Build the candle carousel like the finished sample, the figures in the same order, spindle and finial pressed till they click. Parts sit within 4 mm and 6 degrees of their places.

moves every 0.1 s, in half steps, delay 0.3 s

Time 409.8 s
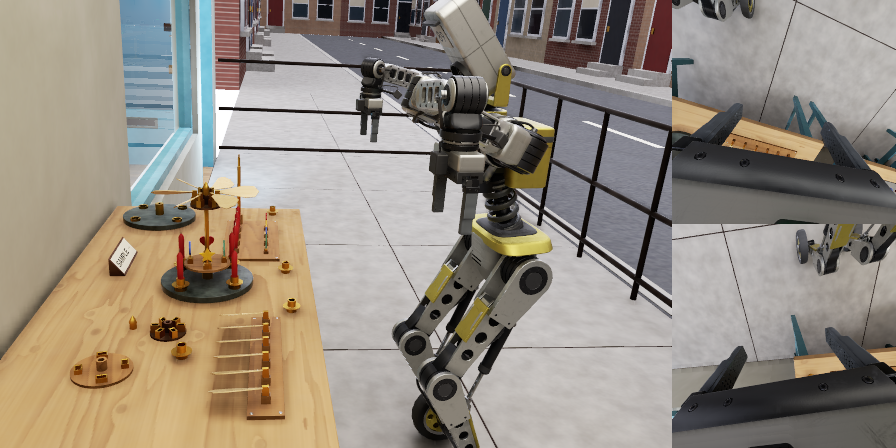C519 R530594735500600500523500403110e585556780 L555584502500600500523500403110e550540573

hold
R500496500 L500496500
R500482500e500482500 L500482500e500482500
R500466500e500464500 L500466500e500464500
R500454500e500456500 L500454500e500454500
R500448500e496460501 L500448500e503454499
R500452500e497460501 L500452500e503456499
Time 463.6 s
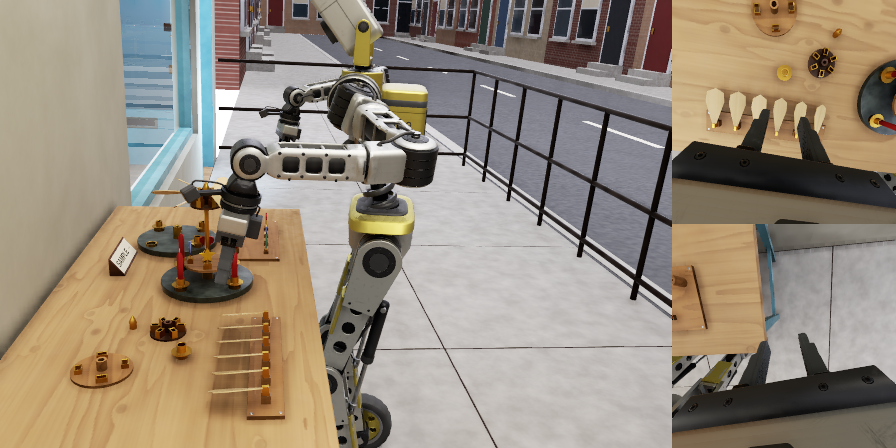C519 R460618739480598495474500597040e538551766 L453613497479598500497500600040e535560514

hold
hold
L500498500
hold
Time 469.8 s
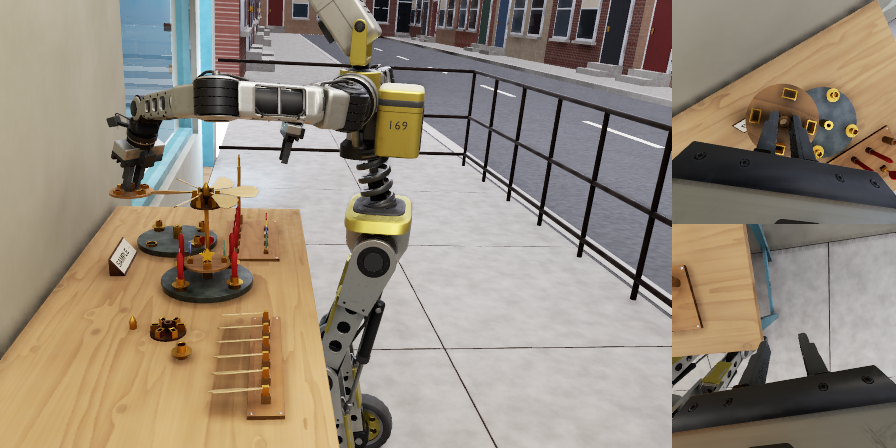C519 R462618741480598495477500597040e540551766 L381608610470593523562500579017e445542544

L543498622500526500500
L543500622500526500500
L545502623500528500500
L545506623500528500500
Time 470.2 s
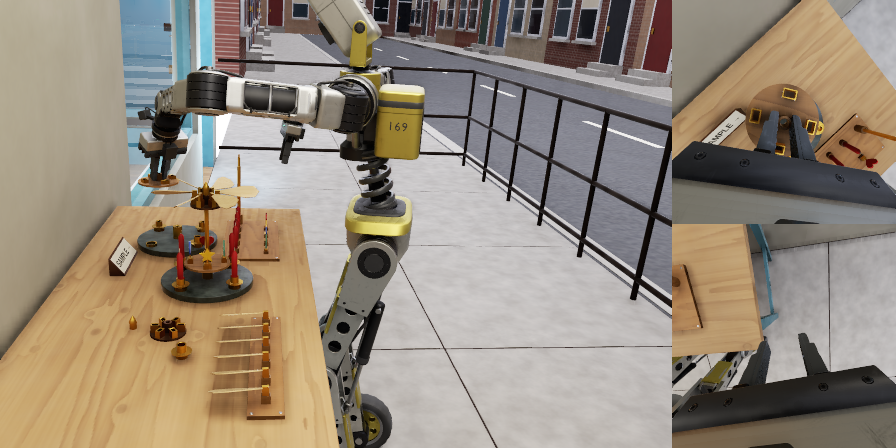C519 R462618741480598495477500597040e540551766 L389608634475593528575500566017e438541558

L543514620502526501500
L540536613502524501500
L535558601502522501500
L526588572500516500500
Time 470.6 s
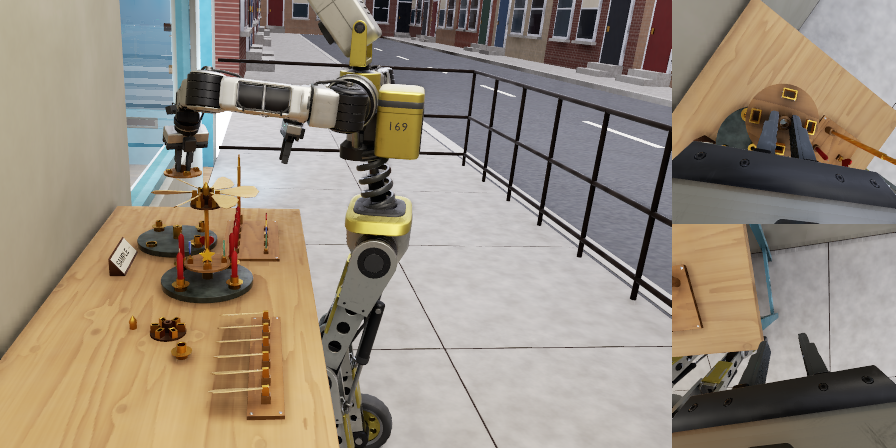C519 R462618741480598495477500597040e540551766 L400609664482593533588500547017e434543577

L514610541500510500500
L504622514
L500618500e516564527
L499594496
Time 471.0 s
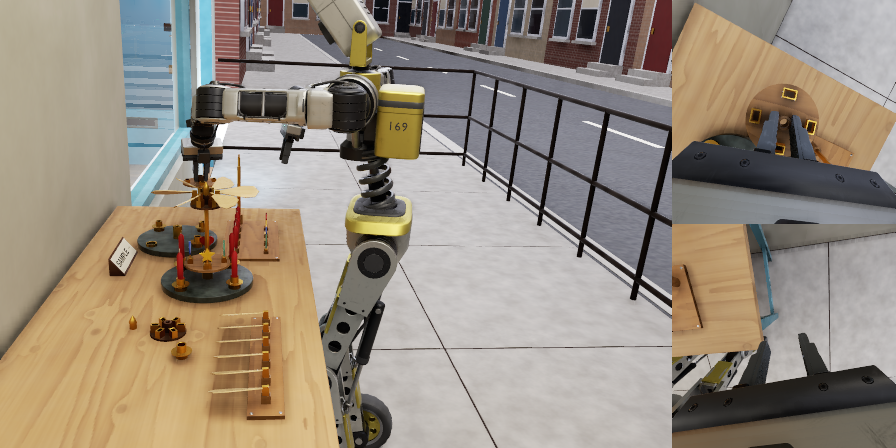C519 R462618741480598495477500597040e540551766 L407624683488593535594500534017e434553596

L499564497
L499534497
L499512497
hold
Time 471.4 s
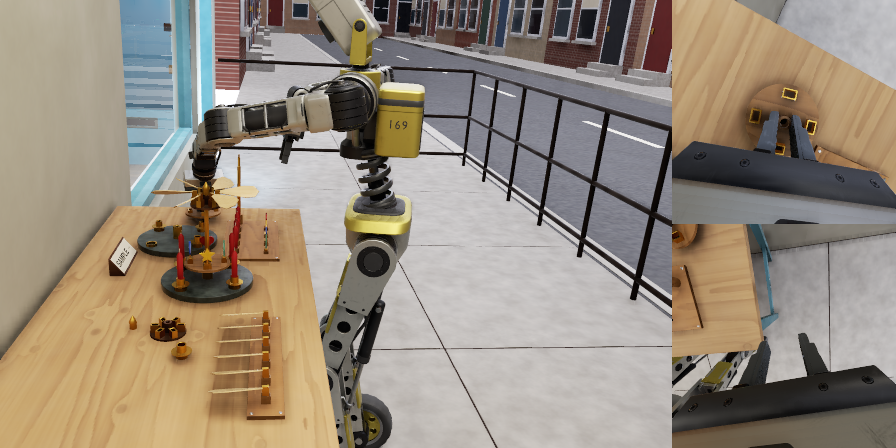C519 R462618741480598495477500597040e540550766 L407646684488593536594499533017e438566602

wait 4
L498500499
L497504501
L499508502
L499510502
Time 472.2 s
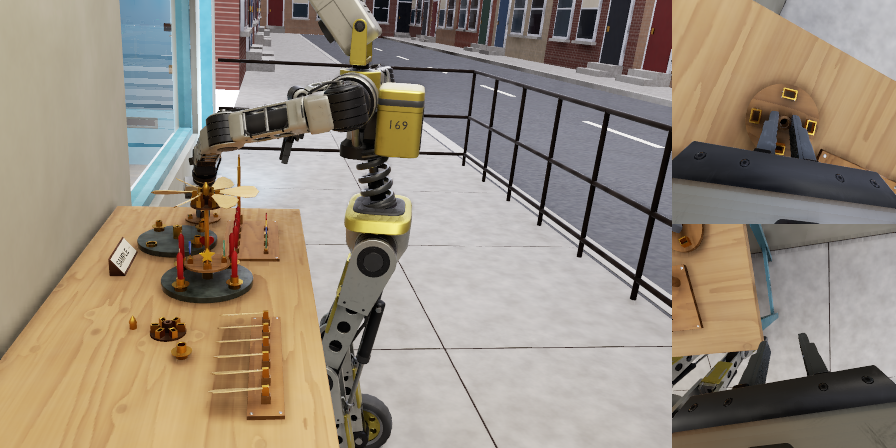C519 R462618741480598495477500597040e540550766 L407649684488593536594500533017e439569603

L500508500
hold
hold
L501502498498500499510
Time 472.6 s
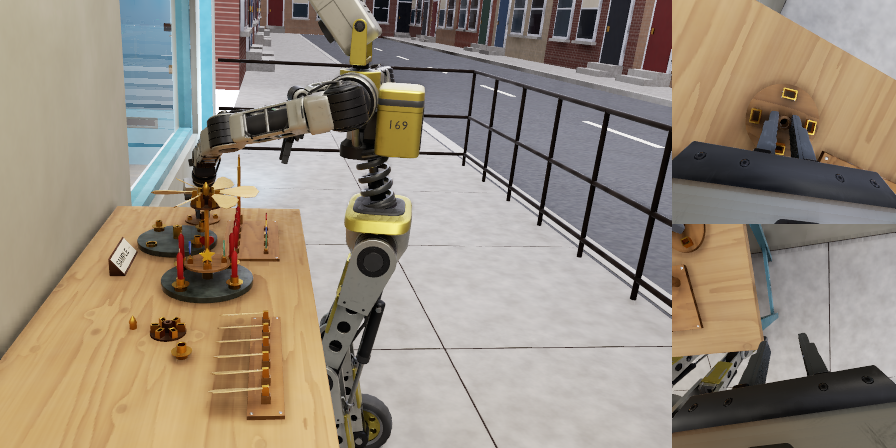C519 R462618741480598495477500597040e540550766 L406651684488593535594500533017e440570604

L501502498498500499508
hold
hold
L500486500
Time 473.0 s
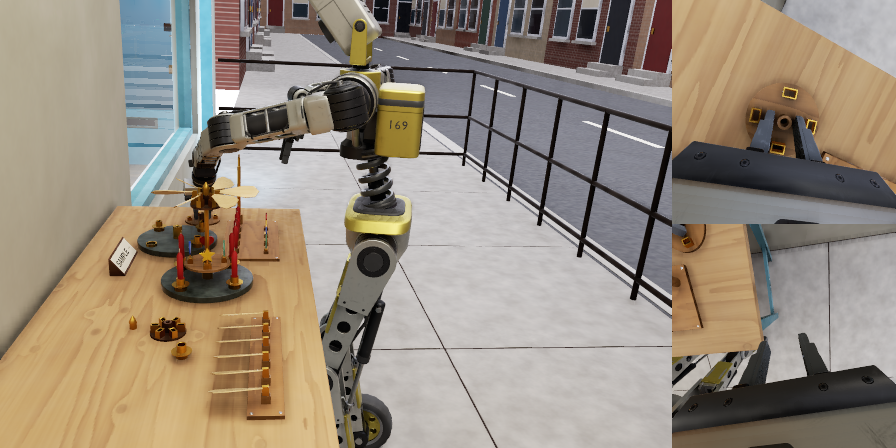C519 R462618741480598495477500597040e540550766 L407651684488593535594500533026e440570604

L500458500500498500500
L498426499500490500511
L498400499500480500500
L497382497498472499500
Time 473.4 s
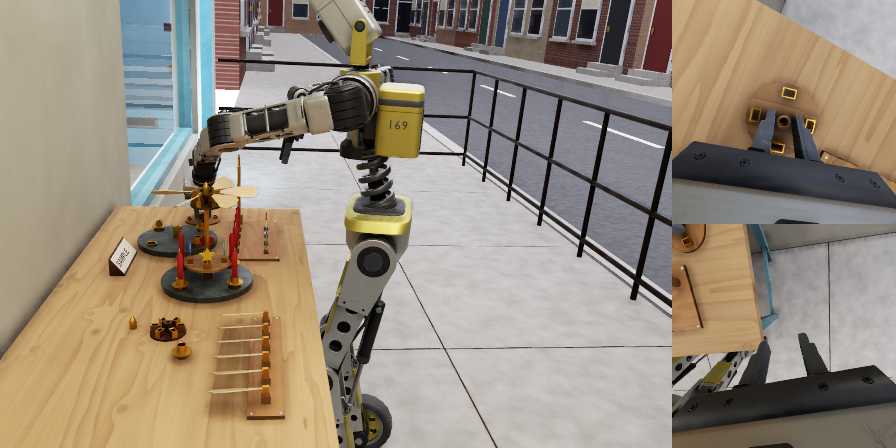C519 R462618741480598495477500597040e540550766 L407649684488593535594500534025e439570604

L496376494498468499500
L489382477496464499500
L480392453497460497500
L469414424499458497500
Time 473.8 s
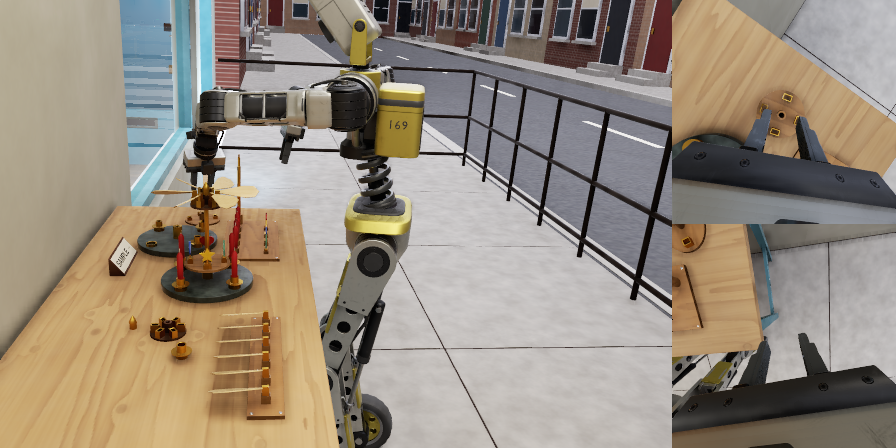C519 R462618741480598495477500597040e540550766 L406626684482593532588500548036e436556600

L462442400499460497500
L457468386499462497500e501464422
L454486381499464497500
L454494381499466497500
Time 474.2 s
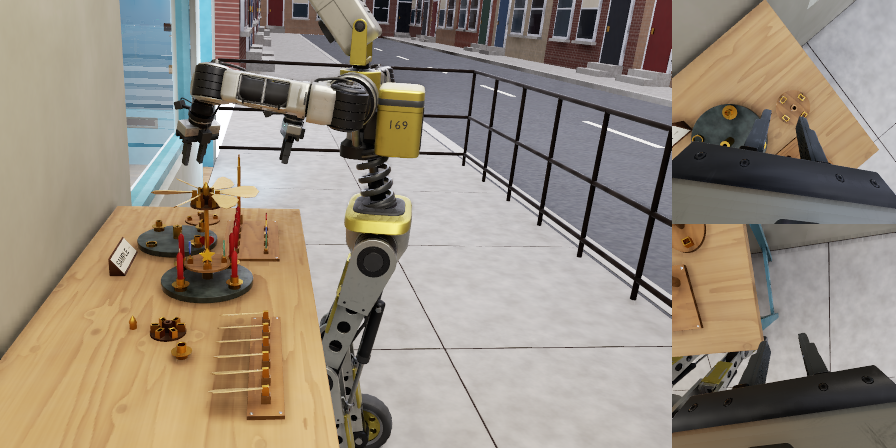C519 R462618741480598495477500597040e540550766 L401605671475594524569500572036e434541592

L452498380497468497500
L453500378497470497500
L455502379499468497500
L455502379498468499500
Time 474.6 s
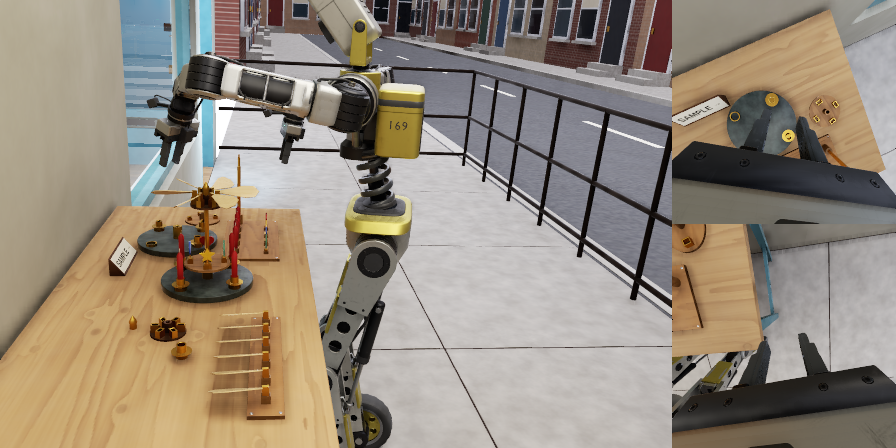C519 R462618741480598495477500597040e540551766 L391602645471594516548500588036e435535574

L455500379498468499500
L457500380499468497500e522500448
L461502379499468497500e522500453
L471500376499468497500e525502451
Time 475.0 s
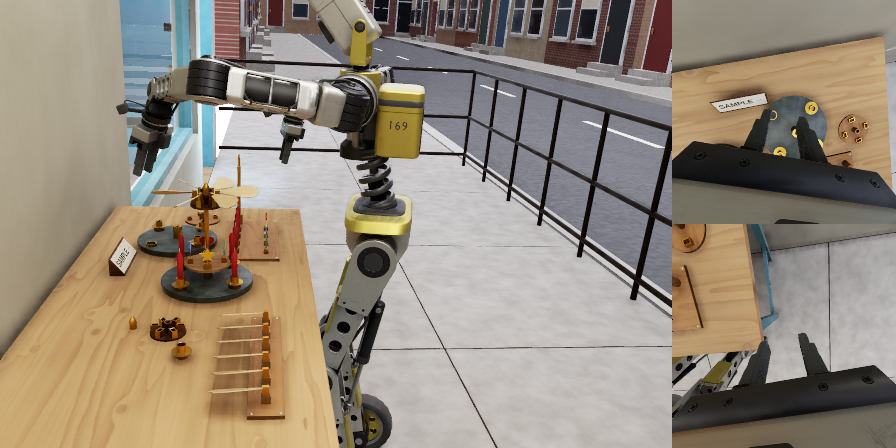C519 R462618741480598495477500597040e540551766 L381602619470595508526500597036e439536559

L484500374499466497500e531502447
L501500374501464498500
L518500373501462498500
L538500378499464497500
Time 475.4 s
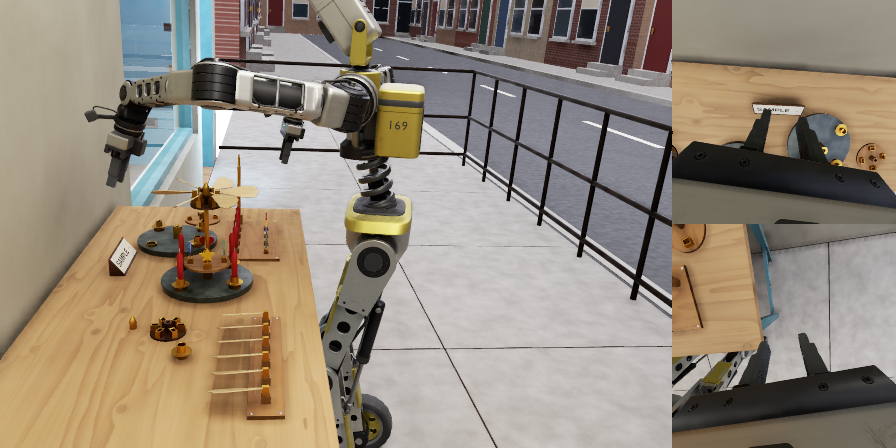C519 R462618741480598495477500597040e540551766 L374602592471596501502500600036e444536548

L554500385499466497500
L567500392501466498500
L577500397501466498500
L580500401499468497500
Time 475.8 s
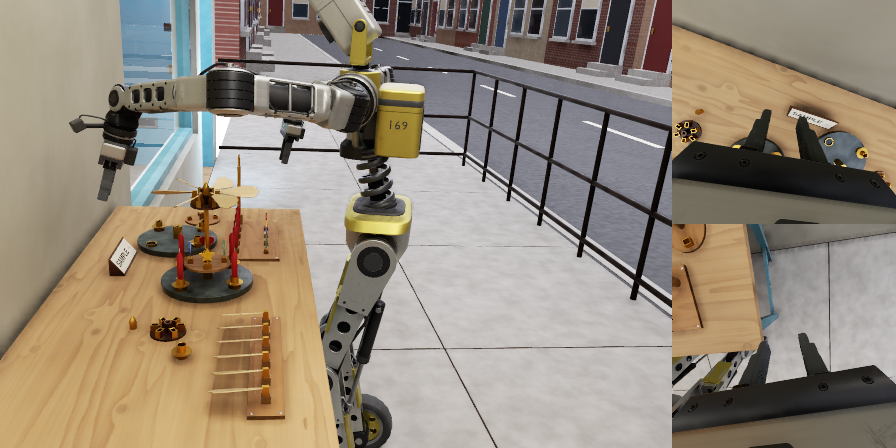C519 R462618741480598495477500597040e540551766 L379602565473596493475500597036e453537534

L582500401499468497500
L582500401501468498500
L582502401501468498500
L582502403501470498500
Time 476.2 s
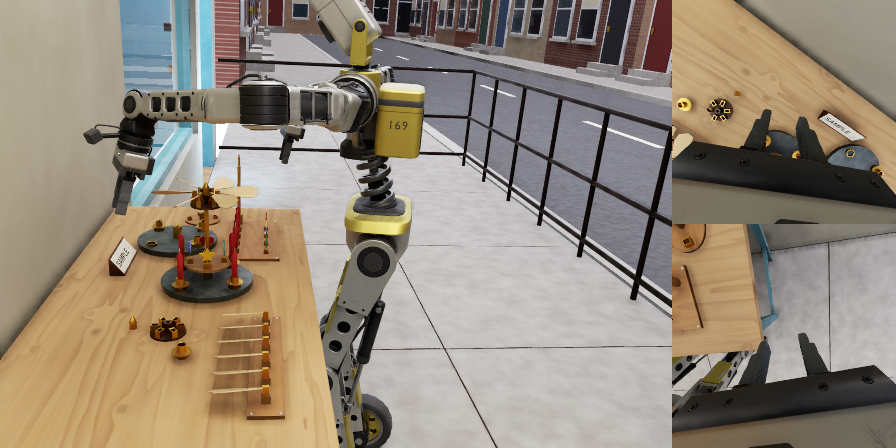C519 R462618741480598495477500597040e540551766 L396602543476596487452500588036e471540520

L582500403501468496500
L582504401501466496500e586540489
L580512403501466498500e582546494
L576530408503464499500
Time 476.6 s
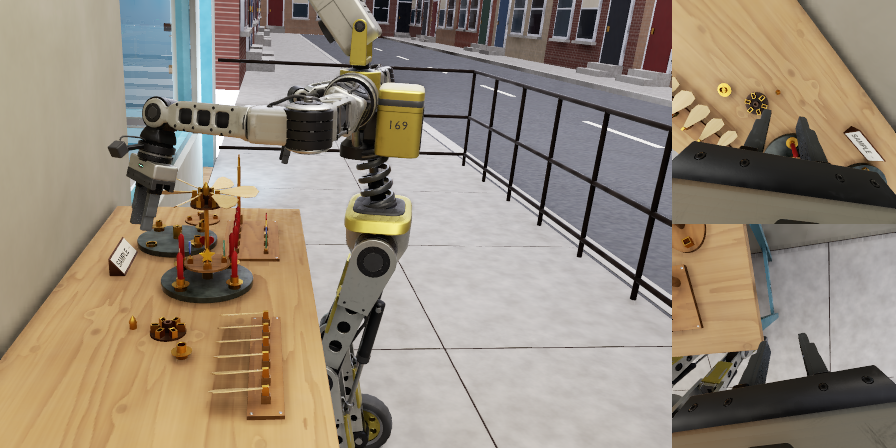C519 R462618741480598495477500597040e540551766 L414602522481597483432500574036e491548511

L571552414503460499500
L557578433501458498500
L534604461501460498500
L517616482501466498500
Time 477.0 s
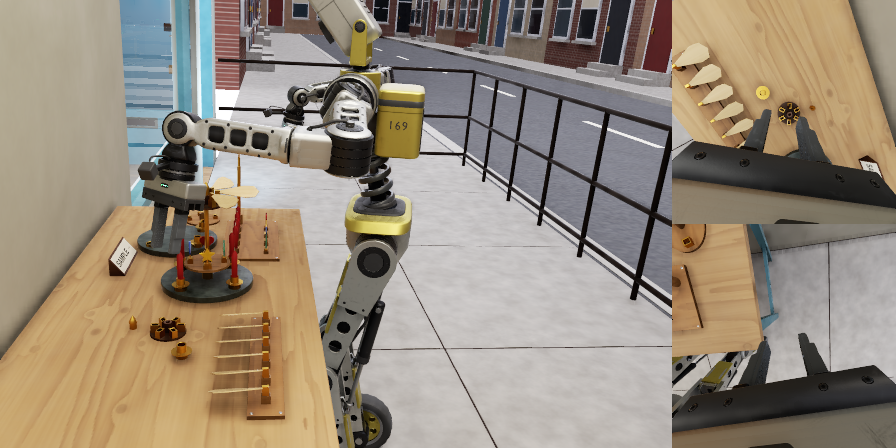C519 R462618741480598495477500597040e540551766 L431607501487597481415499553036e508557510

L506616494501470498500
L503598497502476501500e451472496
L499572496502486501500e454476499
L499544497500494500500e468488502
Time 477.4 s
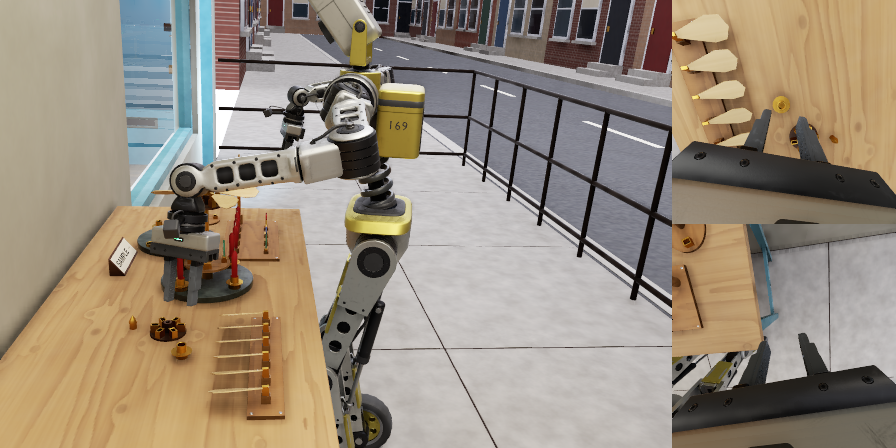C519 R462618741480598495477500597040e540551766 L438629493494598479404500527036e511557510

L498518499
hold
hold
hold
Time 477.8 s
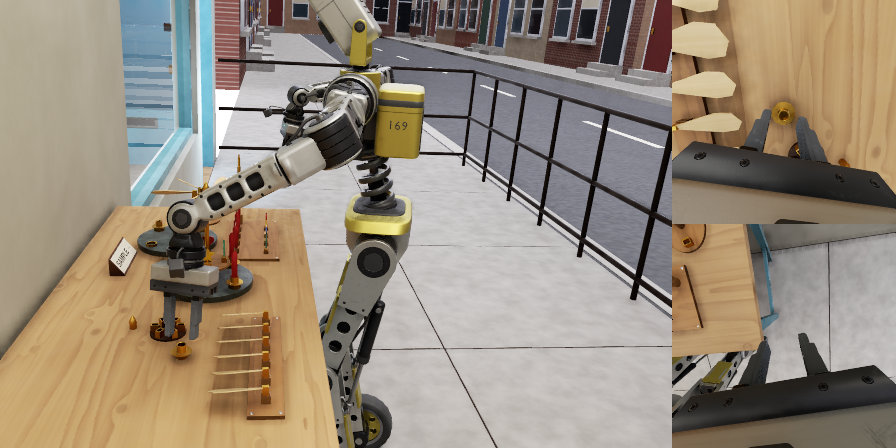C519 R462618741480598495477500597040e540551766 L438643493497598479402500518036e502553509

hold
L500514500502500501500
L501526498
L501528496
L501520498
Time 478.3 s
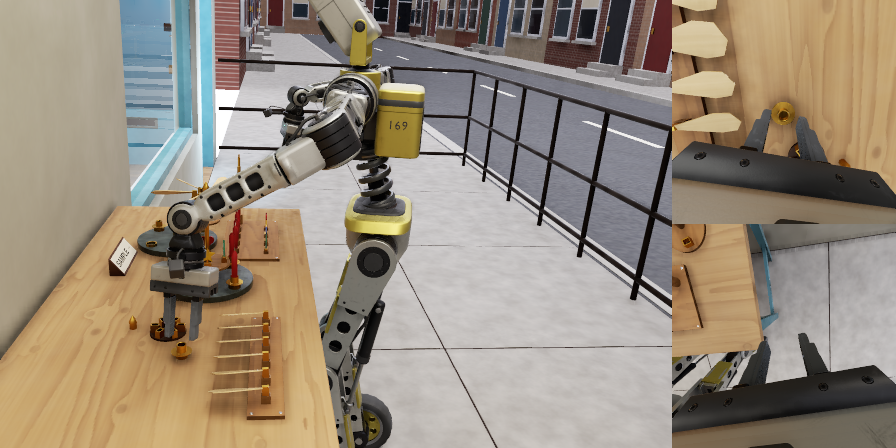C519 R462618741480598495477500597040e540551766 L438643493496598479402500518036e502552510

L498510499
L498502499500500500475
L500500500
hold
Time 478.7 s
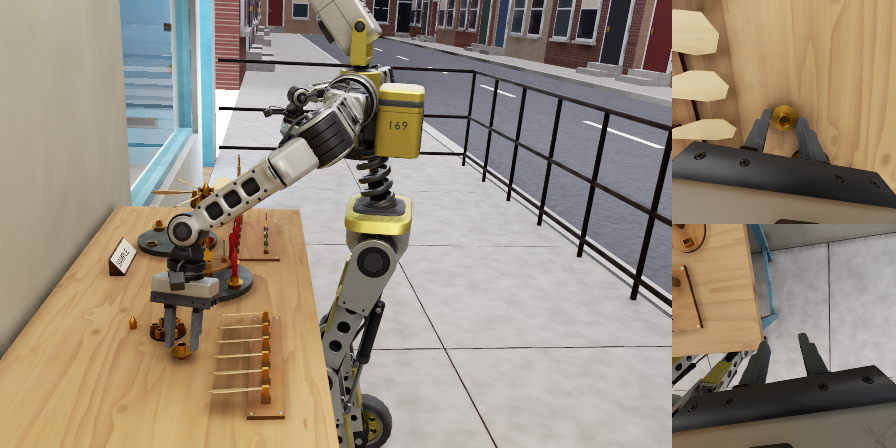C519 R462618741480598495477500597040e540551766 L438649492496598480402500518036e498552510

hold
L500496500
L500472500500500500493
Re499500502 L497446503500500500504e528492497
L476428515
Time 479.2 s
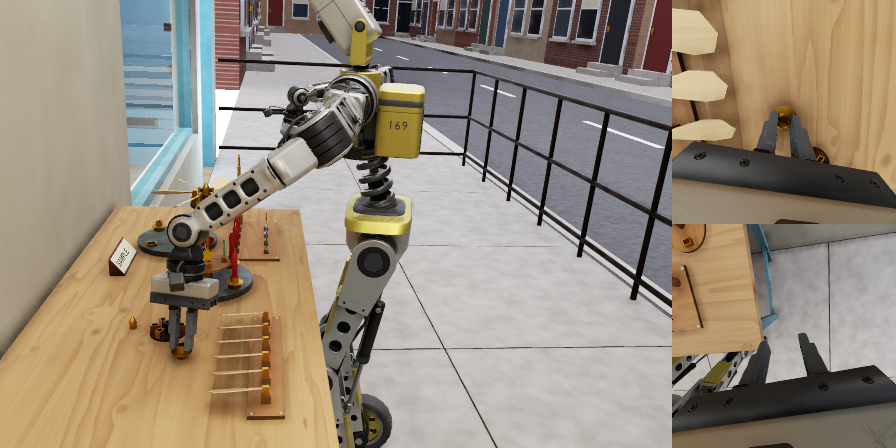C519 R462618741480598495477500597040e540551766 L438649492496598480402500518017e498552510

L452426530
L421446547
L402472559e412496516
L393490565e395500528
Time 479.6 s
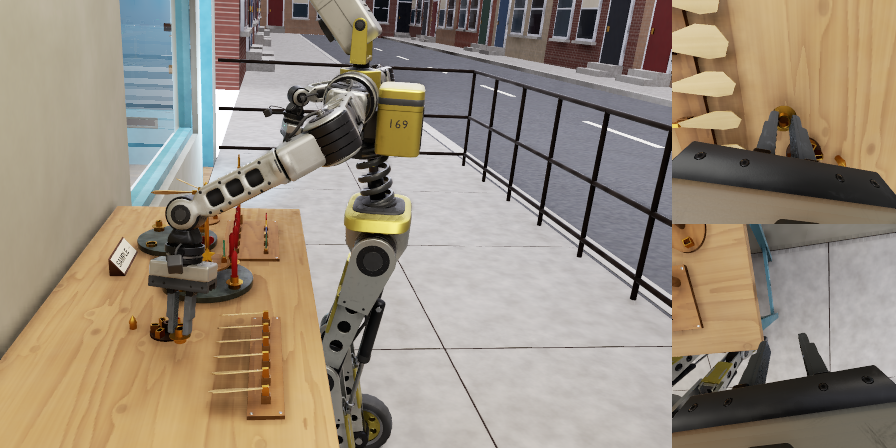C519 R462618741480598495477500597040e540551766 L436639494496598480402500518017e502551509

Re500496500 L391496564e393502535
L391498566
L393500567
L393500567
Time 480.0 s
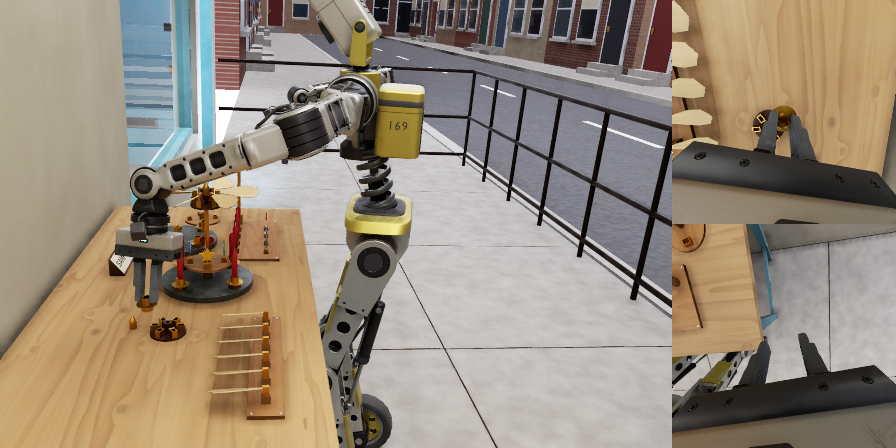C519 R462618741480598495477500597040e540552766 L419631504496598480402500518017e485550513

L395500568
L399500573
L408498583
L425498597
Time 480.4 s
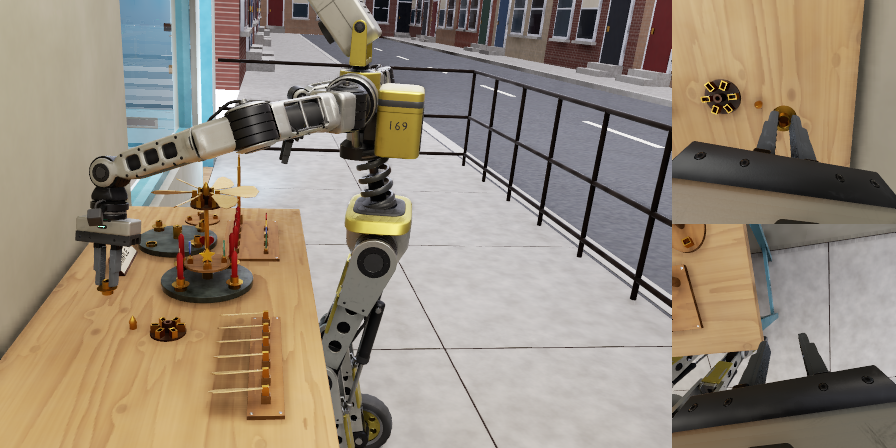C519 R462618741480598495477500597040e540551766 L393631520497598480402500518017e462552525

L442498609
L468500618
L490500621
L512498620
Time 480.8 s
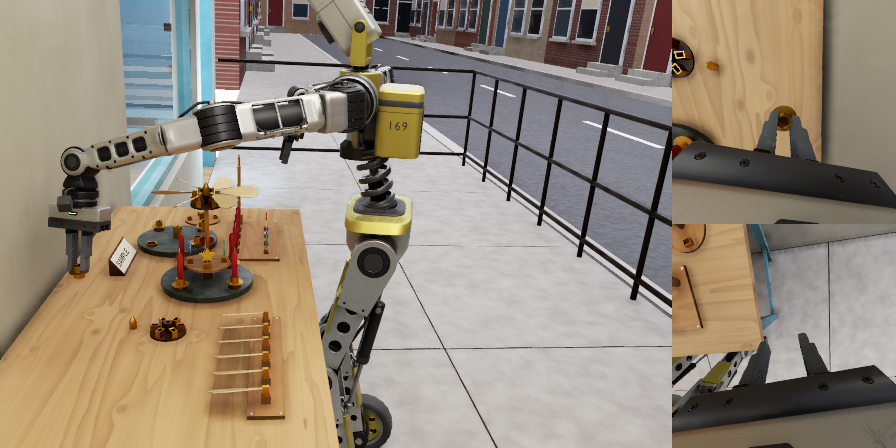C519 R462618741480598495477500597040e540551766 L375631535497598480402500518017e444556545

L528498622
L537500620e491482520
L538500619
L540500619
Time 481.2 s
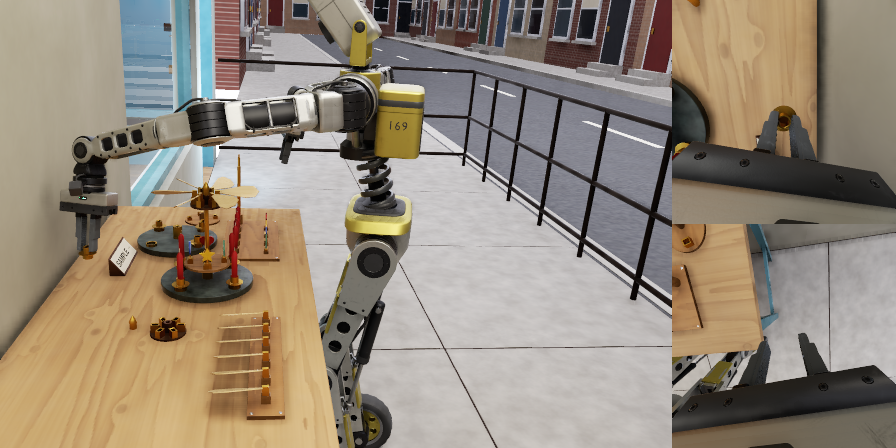C519 R462618741480598495477500597040e540551766 L370631564496598479402500518017e439556556

L540500619
L539500621
L537502620
L536510612
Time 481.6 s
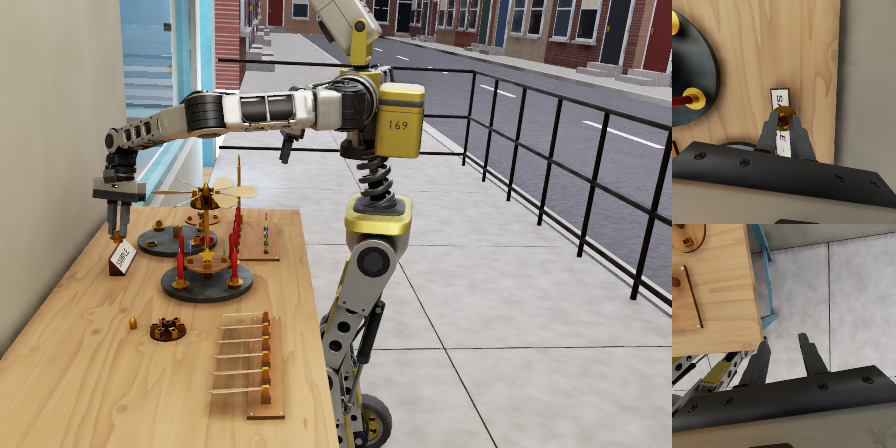C519 R462618741480598495477500597040e540550766 L378631590496598479402500518017e437553562

L532520598
L520536560
L506544521
L500532500502502501500
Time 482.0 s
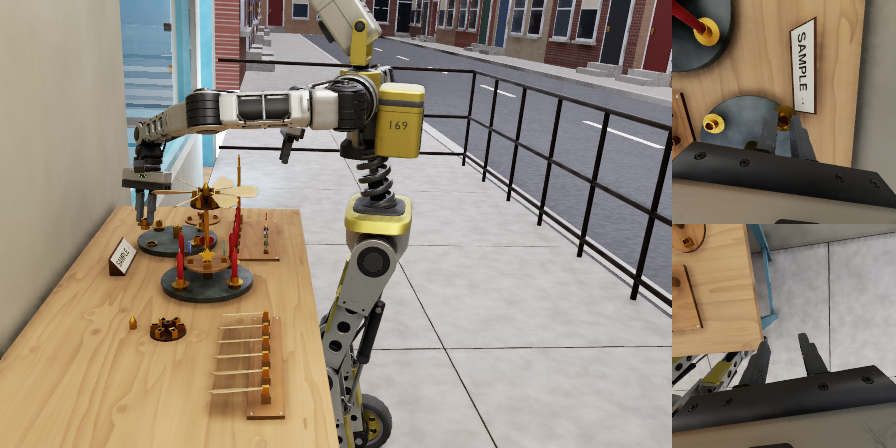C519 R462618741480598495477500597040e540550766 L387632615496598479402500518017e434554576

hold
hold
hold
hold
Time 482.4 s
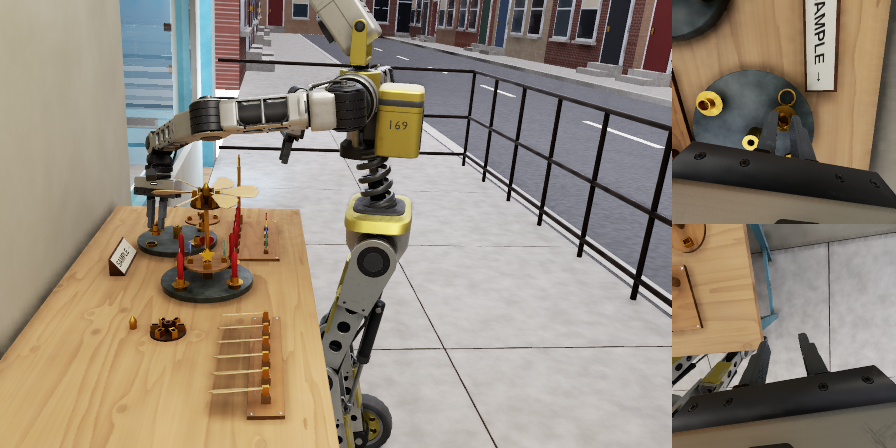C519 R462618741480598495477500597040e540550766 L389639623496598480402500518017e434559582

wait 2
L496506480
L491512463498500499500
L493516466
L496514482
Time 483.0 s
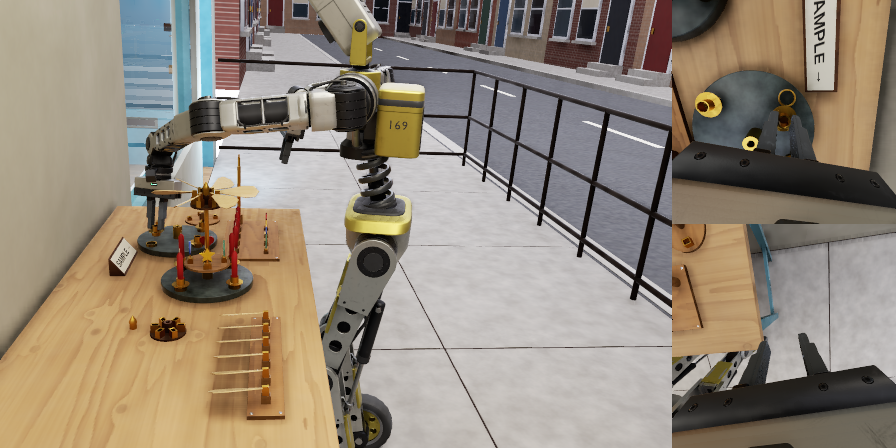C519 R462618741480598495477500597040e540550766 L389639623496598480402500519017e434559582

L497514490
L499514497
L500510500
hold
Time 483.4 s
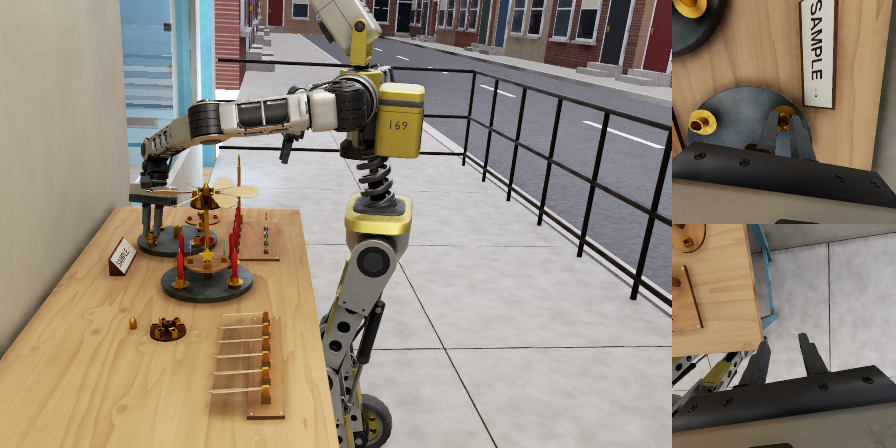C519 R462618741480598495477500597040e540550766 L388642617496598479402500519017e434560579

hold
L500502500501500498511
hold
hold
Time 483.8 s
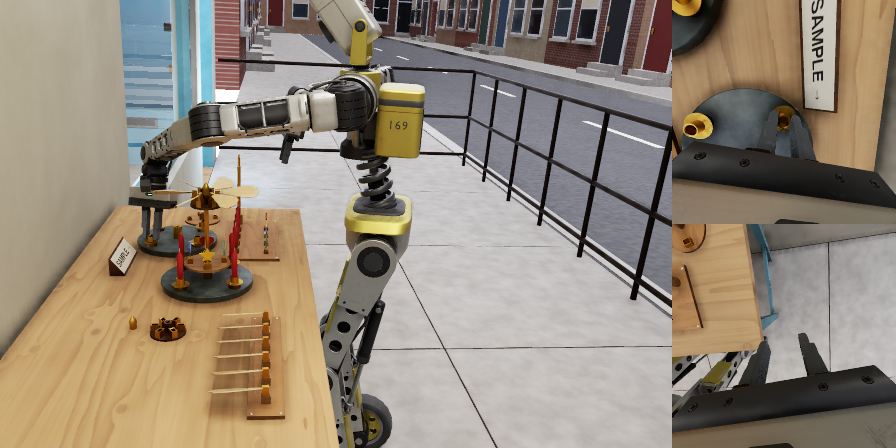C519 R462618741480598495477500597040e540550766 L388644616496598479402500519017e435561579

hold
L499484502
L500456506500502500500
L500424506500508500512
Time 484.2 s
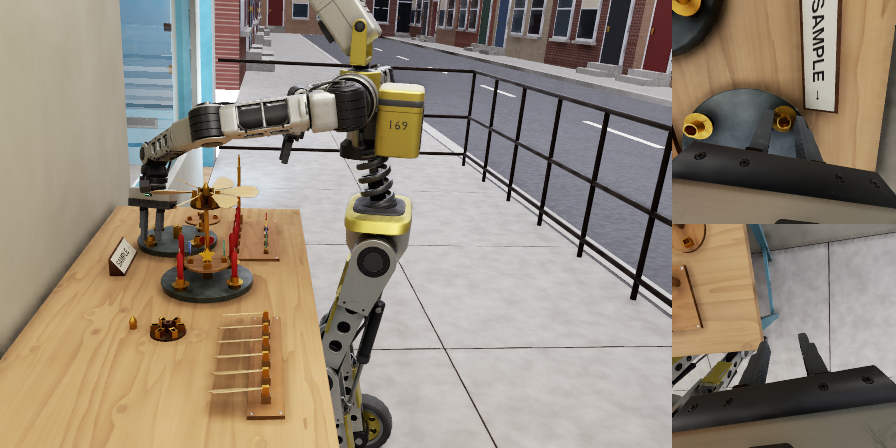C519 R462618741480598495477500597040e540550766 L388645616497598479402501519028e435562579

L501396504500518500500e495434477
Re502502501 L501384485500526500500e502424458
L500388458500530500500
L501410424500532500500
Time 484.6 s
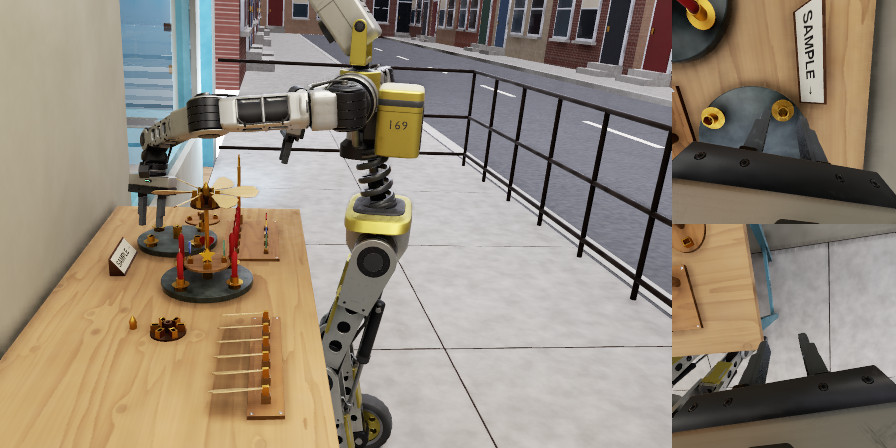C519 R462618741480598495477500597040e540550766 L388633617496598480403501523040e434557577

L501442397500532500500
L503468380500532500500
L503486372498530499500
L504496370499526497500
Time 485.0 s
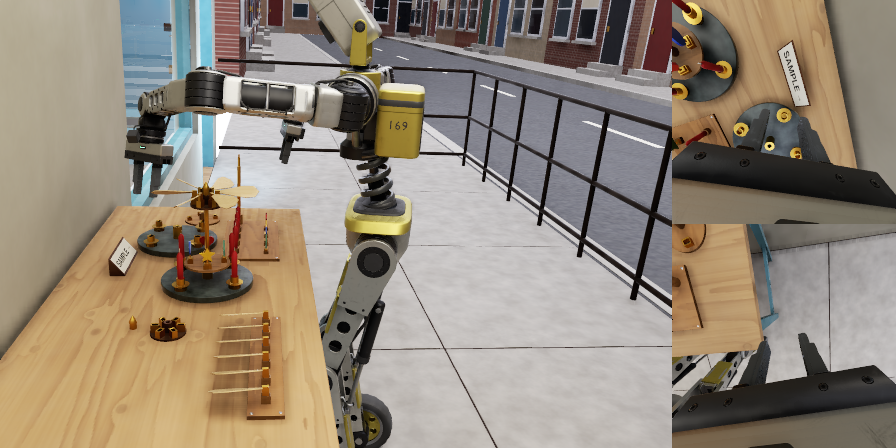C519 R462618741480598495477500597040e540551766 L388611606491598481411500545040e436542564

L504500370501526498500
R499502489500494500480 L508500372500526500500e563500422
R498506468501484498500 L516500372499526502500
R496510444501470496500 L527500376500528500500
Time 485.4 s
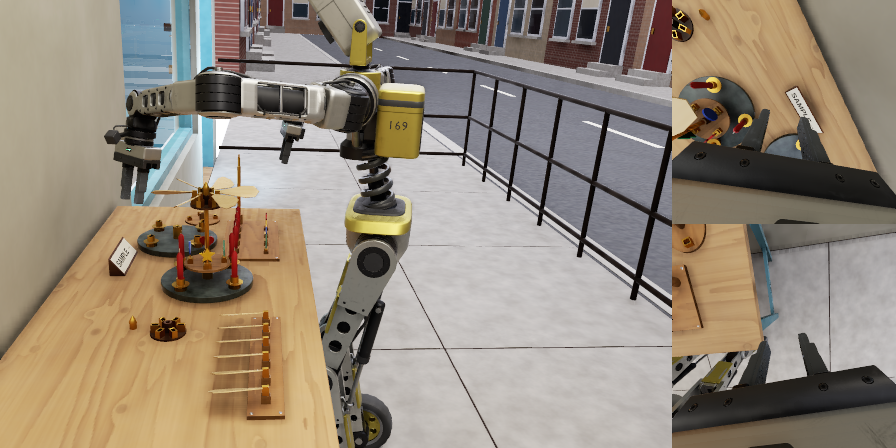C519 R462618741480598495477500597040e540551766 L389608578487598484422500563040e447540542

R495514422502458494500 L541502381498530499500
R495516403504448493500 L555500388498530499500
R495520391504442493500 L570500395500528500500
R493520385504438493500 L583500406500528500500
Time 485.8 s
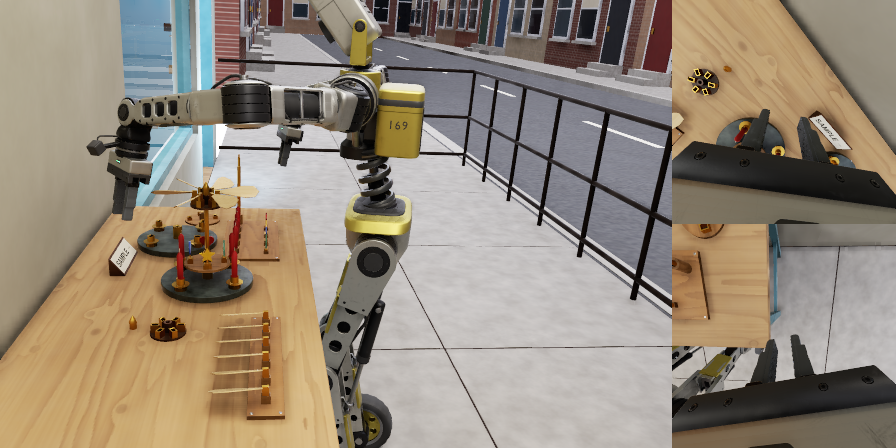C519 R461619734482598493466500594020e535550767 L392608554484598487434500575040e462541525

R493520385506436494500e358504481 L595500414498528499500
R493520385508438494500e350504464 L602500423498528499500
R492520387508438496500e349508440 L607500427501526498500
R493520385508438496500 L609502429501526498500e623542500
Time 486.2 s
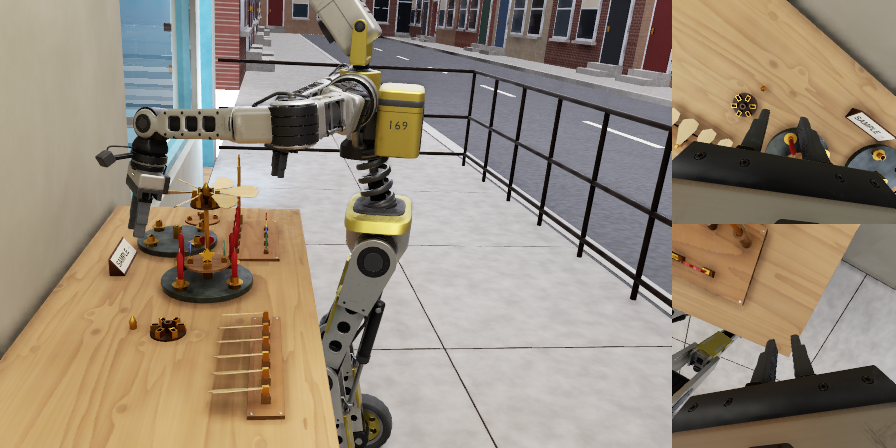C519 R460624708492599491426500567020e513551768 L409608529481598490455500589040e485547513

R492520387508438496500 L608502431500526500500e616544512
R492518394507440498500 L606504431500526500500e613538522
R492518404506446500500 L603508434501526498500e597528527
R494520426504460501500 L581516447501524498500e572518525
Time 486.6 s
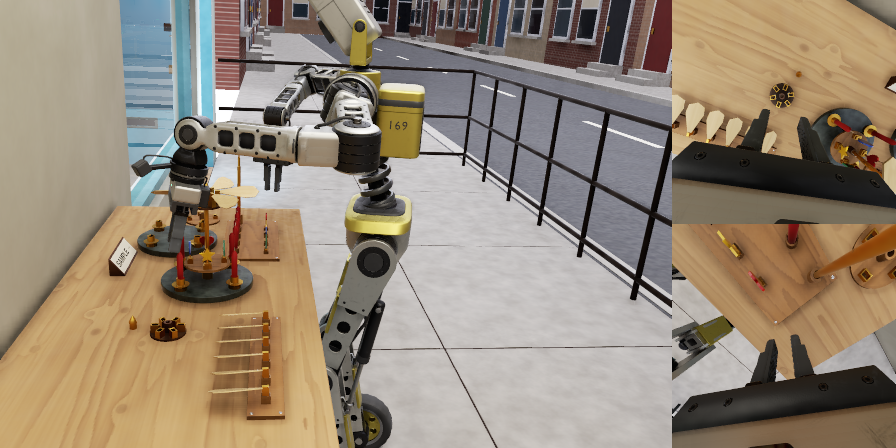C519 R458629684498600496404500526020e480553756 L432608514480598494473500596040e512555510

R496526456502476501500 L550526466498518499500e543510517
R498526480500490500500 L524526485498510499500e518506508
hold
hold
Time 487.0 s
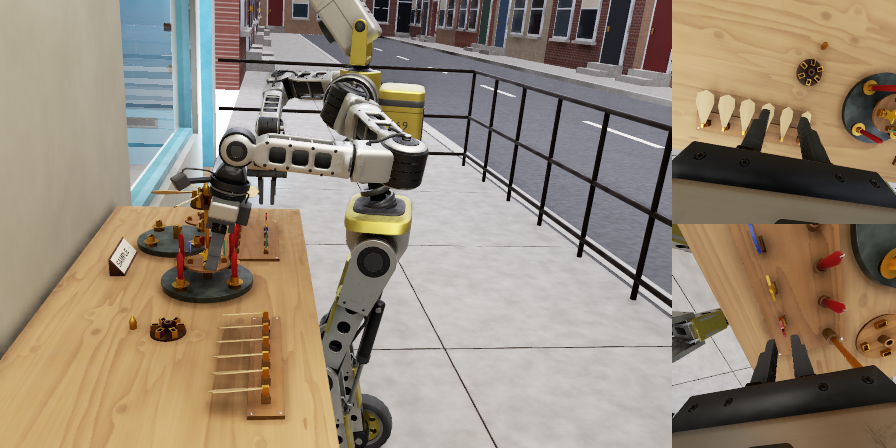C519 R457633666500600500400500491020e460556736 L452611501479598498491500600040e533562515

R500500500500500500500 L500500500
hold
hold
hold
R499526502
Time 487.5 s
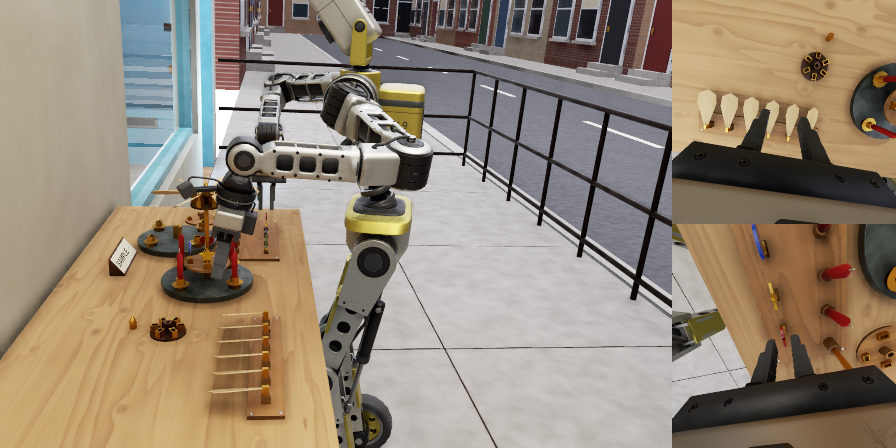C519 R457636664500600500401500489020e458558733 L454613500479598498494501600040e536562516

R499550502
R502550501
R502534501
R502518501
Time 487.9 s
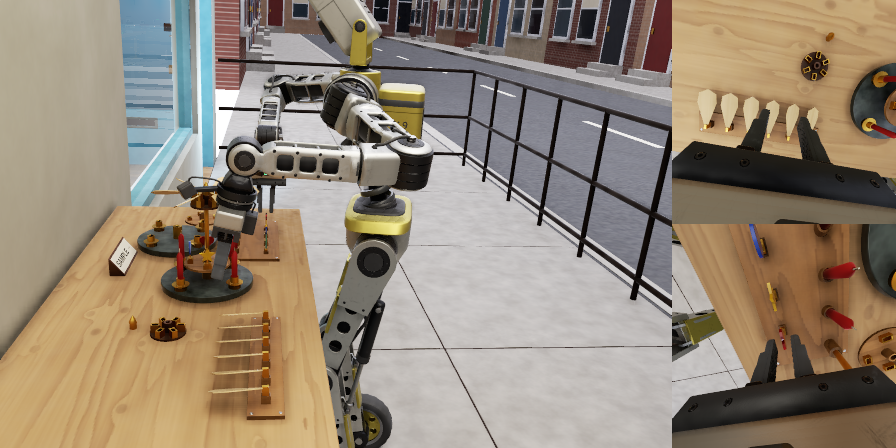C519 R457638664500600500401500489020e458559733 L454613500479598498494501600040e536562516

R500506500500500500480
hold
hold
hold
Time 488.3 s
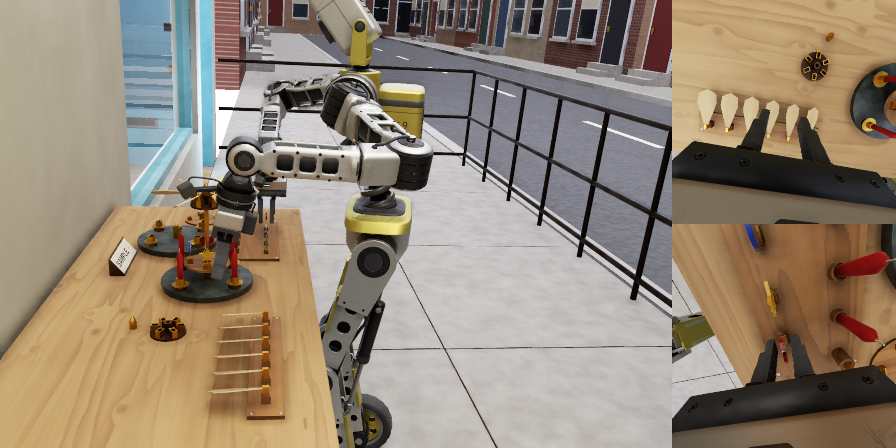C519 R457646665500600500401500489018e459564732 L454613500479598498494501600040e536562516

R500496500
R500474500500498500500
R500446500500494500500
R500416500500478500500
R496396501500460500500
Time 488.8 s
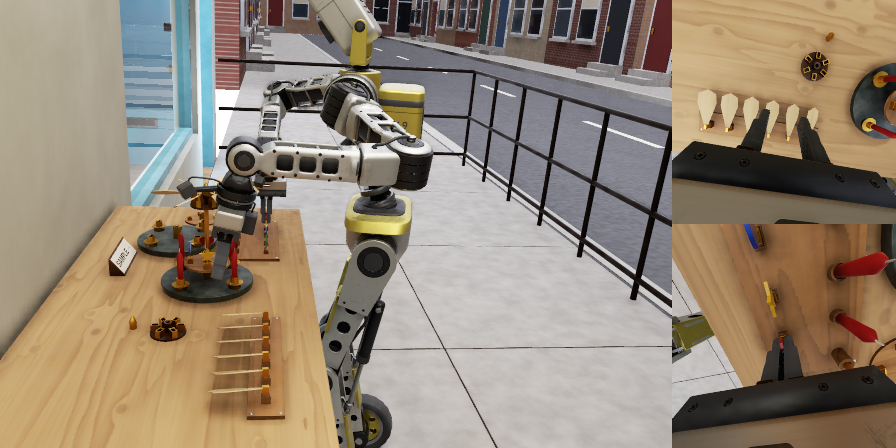C519 R457645665500600500401500489003e459564732 L454613500479598498494501600040e536562516

R479388499500446500500
R456394498501438498500
R423424497501438498500
R393460497500438500500
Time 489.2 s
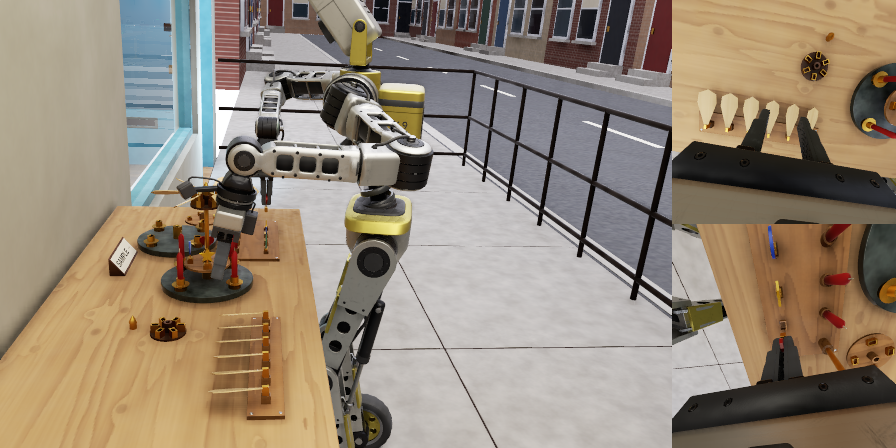C519 R456629665500600500404499473003e459554734 L454613500479598498494501600040e536562516

R377484507500438500500
R377496521500440500500
R386502548499440502500e500502500
R399504573499440502500
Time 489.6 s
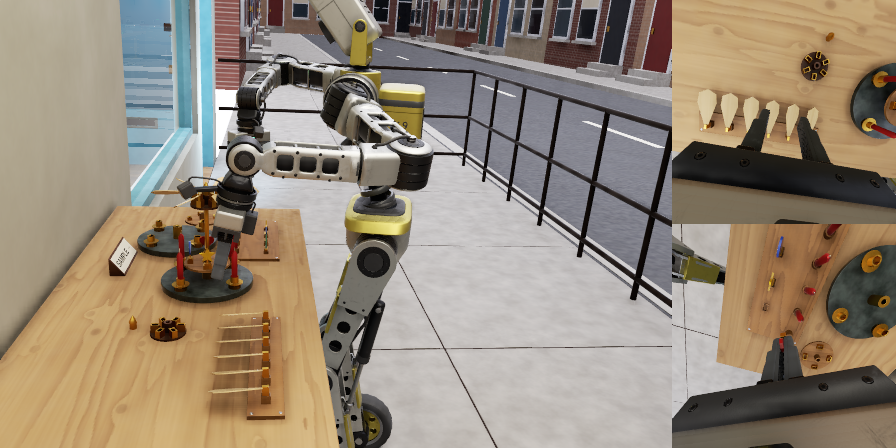C519 R441612664500600500426500433003e458544733 L454613500479598498494501600040e536562516

R415508596501440503500
R430522599501438503500
R448556584502434501500
R463590559502434501500
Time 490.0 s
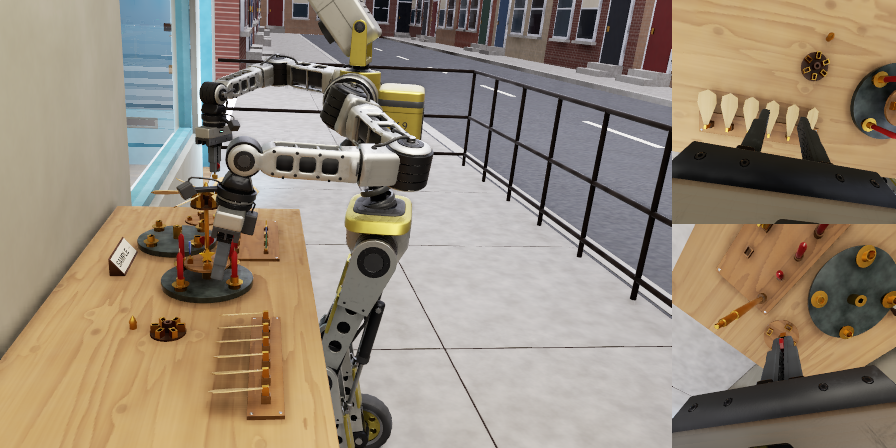C519 R416611673501600499462500408003e457545732 L454613500479598498494501600040e536563516

R481608531502440501500
R495608509499450502500
R500588500499468502500
R501560498500484500500
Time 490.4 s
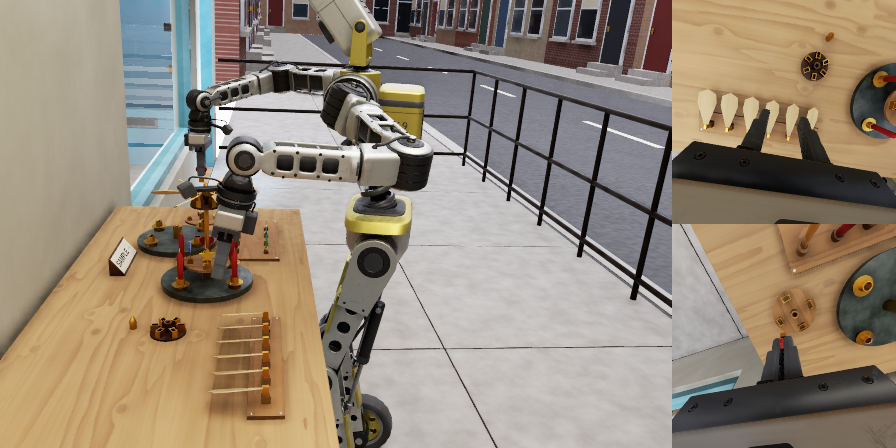C519 R404623691501600500507500400003e459551735 L454613500479598498494501600040e536563516

R501530498500494500500
hold
R500500500
R500500500
